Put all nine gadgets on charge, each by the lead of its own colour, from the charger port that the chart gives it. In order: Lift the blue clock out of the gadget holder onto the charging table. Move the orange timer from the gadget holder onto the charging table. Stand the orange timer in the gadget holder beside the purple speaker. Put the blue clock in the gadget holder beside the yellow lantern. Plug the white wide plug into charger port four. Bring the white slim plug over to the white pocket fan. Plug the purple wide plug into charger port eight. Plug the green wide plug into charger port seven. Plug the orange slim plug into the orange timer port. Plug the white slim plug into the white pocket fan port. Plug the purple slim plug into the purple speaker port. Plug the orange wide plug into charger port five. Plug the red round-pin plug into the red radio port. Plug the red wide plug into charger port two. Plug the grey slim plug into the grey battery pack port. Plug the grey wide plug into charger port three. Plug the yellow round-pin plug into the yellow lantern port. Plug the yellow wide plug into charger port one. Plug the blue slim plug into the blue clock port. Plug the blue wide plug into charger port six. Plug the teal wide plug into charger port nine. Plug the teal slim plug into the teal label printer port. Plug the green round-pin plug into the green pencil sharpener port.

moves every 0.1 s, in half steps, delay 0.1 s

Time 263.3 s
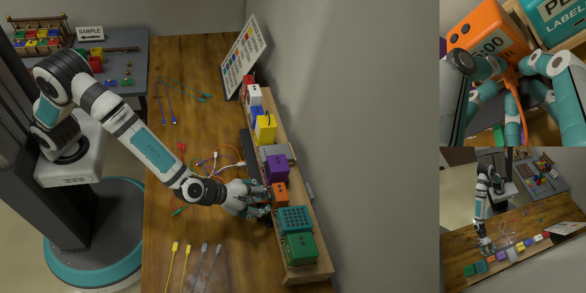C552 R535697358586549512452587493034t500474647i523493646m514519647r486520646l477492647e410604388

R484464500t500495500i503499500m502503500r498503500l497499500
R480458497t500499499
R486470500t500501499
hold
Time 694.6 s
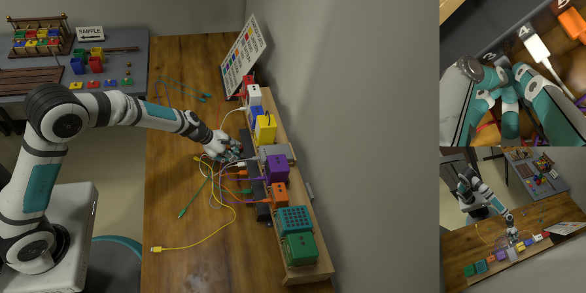C552 R516718416566575506425566492000t500490641i512496652m505503646r494502647l486496649e416606358

Rr515485487
Rt500504498
R500498500
R504498500t500504498
Rt500501500i478508487m491492491r510492491l518506488
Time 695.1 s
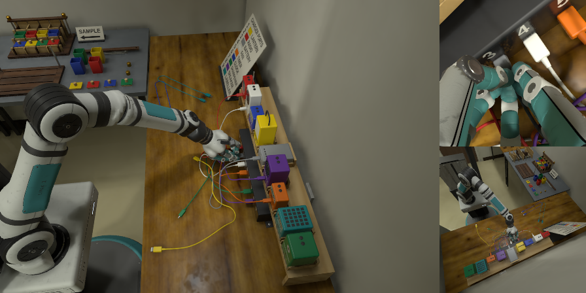C552 R516718416566575506425566492000t500490642i512496652m505502647r494502647l486495649e416607359

Rt500493503i495502493m501505497r500505497l504502494
Rt500489505i510497497m507514499r494514499l494498497
Rt500488505i510496494m509515500r493515500l493498498
Rt500491504i510496495m508514501r493515501l493497500
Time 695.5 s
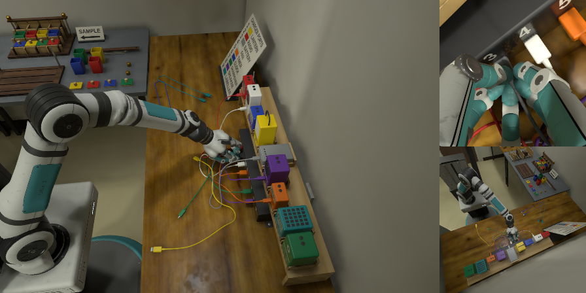C552 R517718417566575506425566492013t500482645i515496649m508510645r491509645l484495646e417607359

Rt500496501i505498498m506510501r496507501l496498501
Rt500500499m504507501r499502501
Rt500500499i501499501m504506500r499501500l498500500
R498494498m503504500
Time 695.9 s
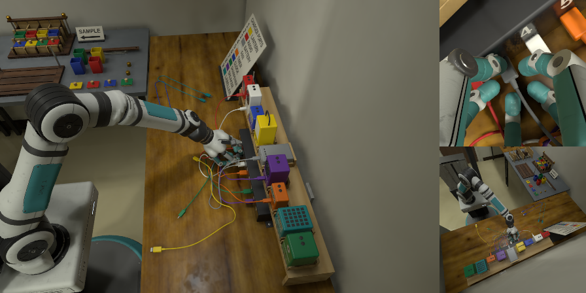C552 R516718417566575506425566492033t500477646i522493646m516522646r486519647l478493647e417607359

R498490498t500498500i501499500m502503500l498500500
R494482498
R488474496t500497500i503499500m501502501r498502500l497499500
R482462496m500499500
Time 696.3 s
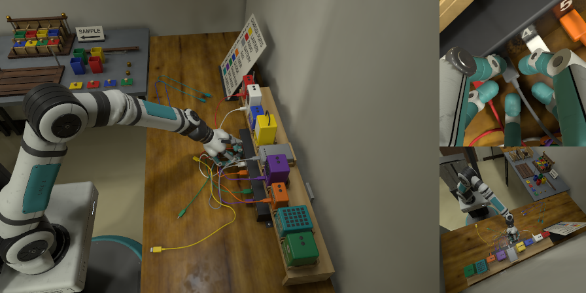C552 R516715417566575506425566492037t500475646i523492646m517525646r486520646l477493647e415605357

R482458496m499497500l498499500
R488472498
hold
R498496498m499499500
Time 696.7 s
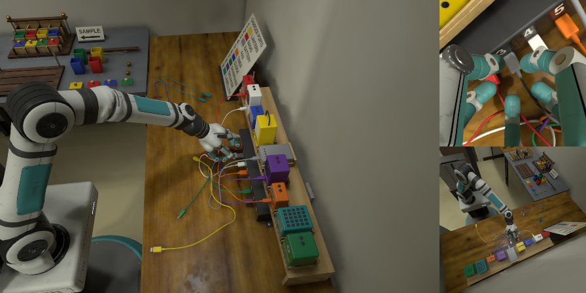C552 R513709416566575506425566492038t500473646i525491646m517523646r484521646l474492647e412602355

hold
R496494498t500497500i502500500m501501500r499502500l498499500
R486486496500496498500t500494500i506499500m503504500r497505500l495498500
R474474495498486494500t500493500i507498500m504505500r496506500l494498500
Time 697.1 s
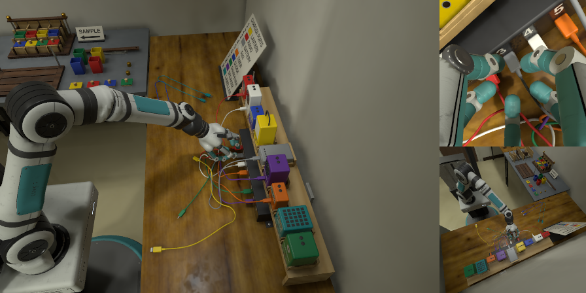C552 R512708416566575506425566492040t500472646i526491646m517523646r484522646l474491647e410601354

R468468493496466488500
R468470491492448484500l497499500
R470474491490440486500
R472478493488438490500
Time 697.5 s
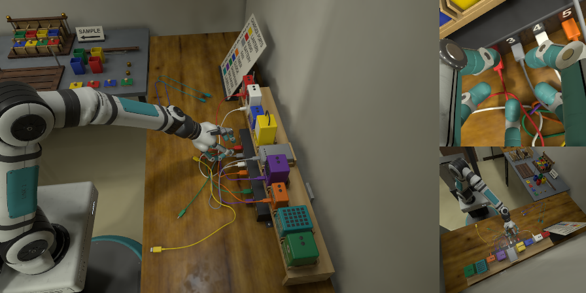C552 R506702415568569523438572468052t500466646i532490646m520527646r480527646l468490647e403596345

R476480493488442492500
R478484493490448494500
R480486493490448492500
R478484493490444488500
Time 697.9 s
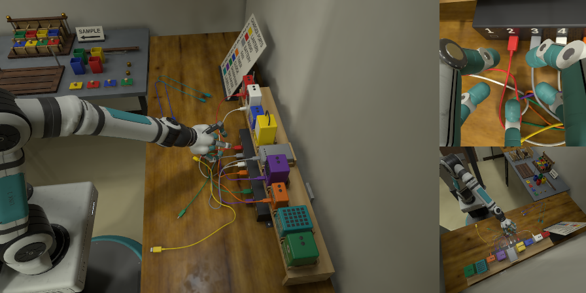C552 R501698415558568544462571440052t500466646i533489646m520527646r480528646l468489647e399593338

R478484493488440488500
R478484495486442492500
R478490495482442496500
R478492497476442495500
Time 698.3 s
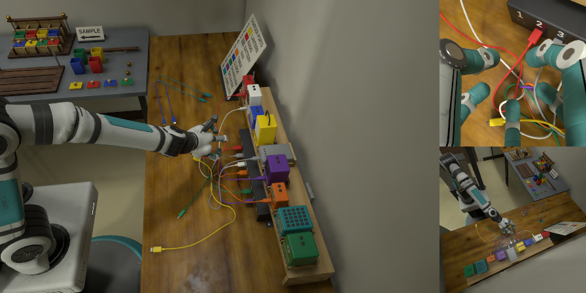C552 R495695415537571560503564423052t500466646i533489646m520527646r480528646l468489647e399593335

R478496497472442497500
R478498497466446499500
R480502497462448499500
R480506499458450499500
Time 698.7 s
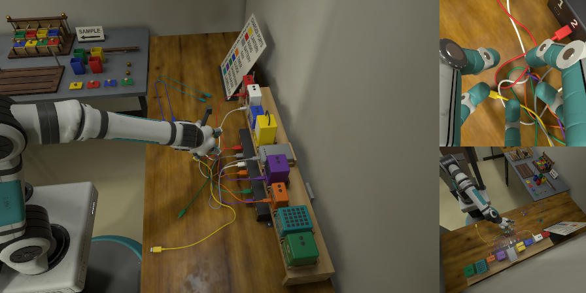C552 R489696414515585551538543418052t500466646i533489646m520527646r480528646l468489647e403594337

R482510502456452499500
R482514502454454497500
R484518502450458495500
R484520502448462493500
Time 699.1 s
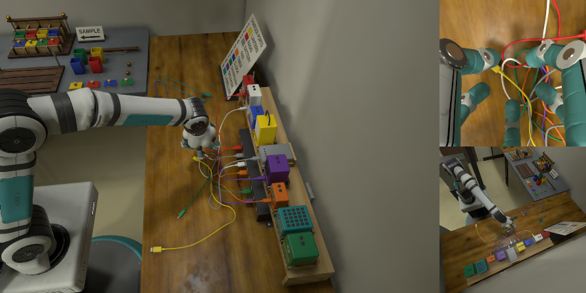C552 R486699414504596526563518425052t500466646i533489646m520527646r480528646l468489647e408597345

R484522502454466493500
R484526502466476495500
R486524500480488497500
R490514498
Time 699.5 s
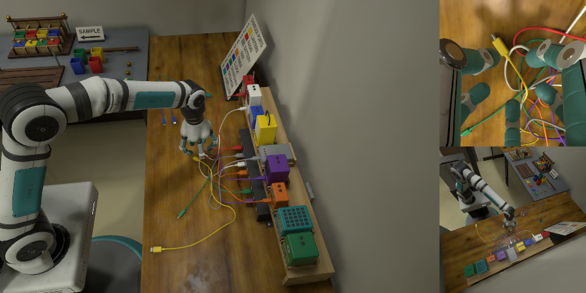C552 R483705414505600497578494438052t500466646i533489646m520527646r480528646l468489647e411601353

hold
hold
hold
R492510506502504502500t500502500i498501500m498498500r501498500l503501500
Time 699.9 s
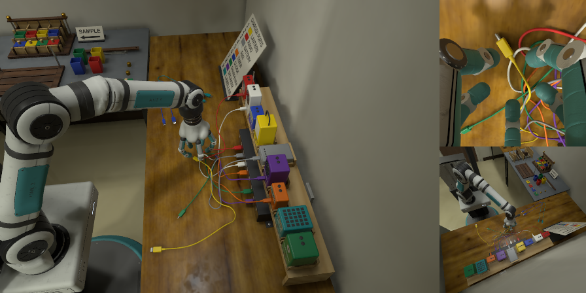C552 R482706414506600496579493439052t500466646i533489646m520527646r480528646l468489647e411601353

R484522512504510504500t500505500i496501500m497497500r502497500l505502500
R480528515504512504500m497497500
R480528515504512504500t500504500i496501500m497496500r503497500l504501500
R480528513504512504500t500503500i496501500r503497500l503501500
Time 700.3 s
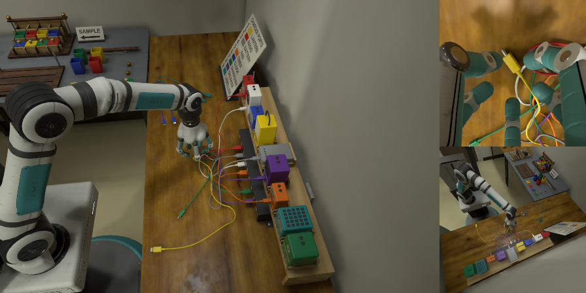C552 R478712417502600498574497433044t500471646i529490646m517524646r482525646l472491647e412603355

R482528512504512504500t500502499i497501499m498497499r502497499l504501498
R488526508t500503499i496501498m498497498r502496498l505502498
R494524502t500499500i501500500m501500500r499500500l500500501
R498520498502500500500t500502499i497501499m498497499r502498499l503501499
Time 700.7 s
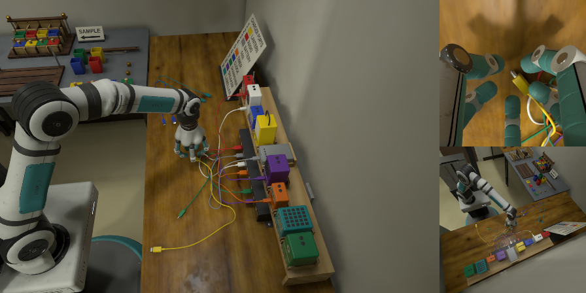C552 R476718419500600499570499429037t500473646i525492645m515521645r484521645l476492646e413604357

R500516498t500502500
R498510498
R498504498
R498500498t500498501i502499502m502503502r499502502l496499502
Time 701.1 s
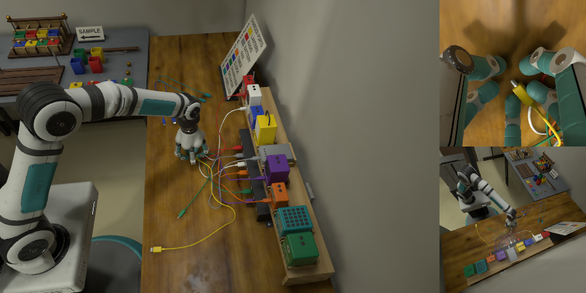C552 R476721419500600500570500429032t500475646i523492645m514519645r486520645l478493645e414605358

Rt500499501m501502502r498502502l498499502
Rt500503501i499501502m499499502r501499502l501500502
Ri497501501m498497501r502497501l503501501
Rt500505500i496502500m497496500r503496500l504501500
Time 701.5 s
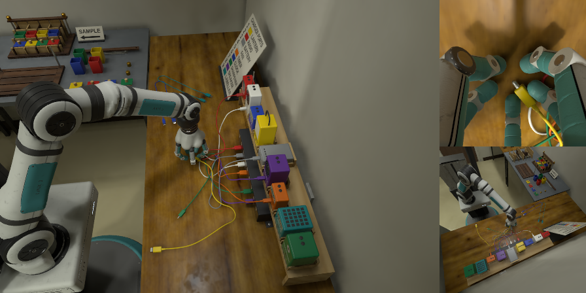C552 R476721419500600500570500429032t500477647i524492647m514519647r485521647l478493647e414605358

Rt500505500i495502500m496495500r503495500l505502500
Rt500505500i495502500m496495500r503495500l505502500
Rt500505500i495502500m500500499r500500499l505502500
Rt500505500i494502500m500501499r500501499l506502500
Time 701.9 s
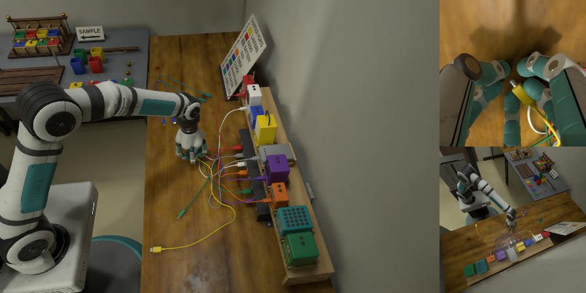C552 R476721419500600500570500429023t500484647i518495647m513515647r486517647l484495647e414605358

Rt500505500i494502500l506502500
Rt500505500i494501500l506501500
Rt500505500i494502500l506502500
Rt500505500i494502500l506502500
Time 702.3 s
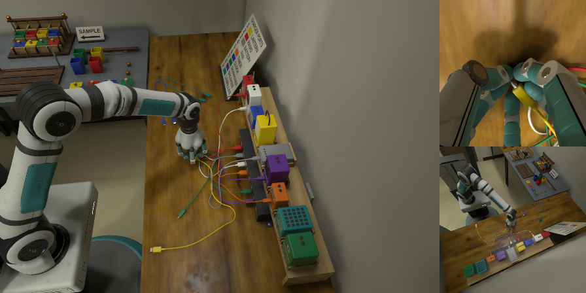C552 R476721419500600500570500429021t500489647i512497648m513517647r486518647l489497648e414605358

R500502498t500506500i494502500l507502502
Rt500507499i492502501l508502501
Rt500504497i493501496m497496498r503496498l507501495
Rt500505496i493501494m496496498r504496498
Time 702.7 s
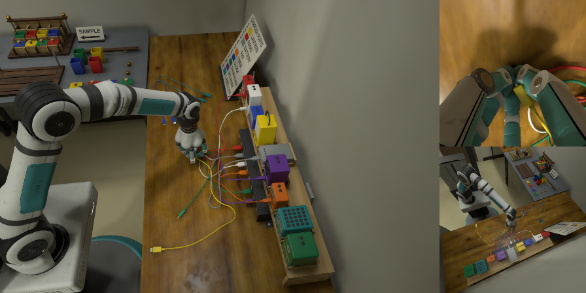C552 R476720419500600500570500429018t500491648i509499649m513516646r486517646l492499650e414605358

Rt500507496i491501494m495494498r505494498l509501495
Rt500506497i492500496m495495498l509501498
hold
Rt500505497l508501497
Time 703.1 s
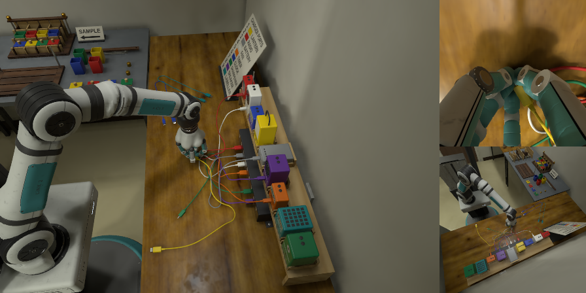C552 R476720419500600500570500429016t500491648i509500648m513514647r488515646l493500650e414605358

Ri492501496l507501496
Rl507502496
Rt500505497i493501496l506502496
Rt500502498i496500497m495496498l503501498
